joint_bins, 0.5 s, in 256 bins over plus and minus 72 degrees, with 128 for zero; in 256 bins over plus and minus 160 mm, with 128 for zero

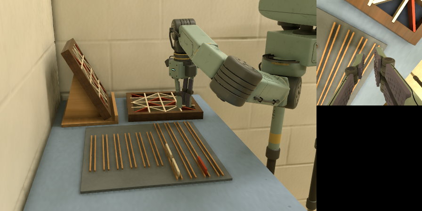R joints -38 104 63 130 60 99 -26, 490 -170 915, -3 -2 -100, -96 -29 3, 18. Torso joints 560. Base. Camera 956 851 1281, -33 -89 -32, -94 34 0

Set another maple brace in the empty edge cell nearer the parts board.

99 128 132 122 133 130 188 38 128 128 128 128
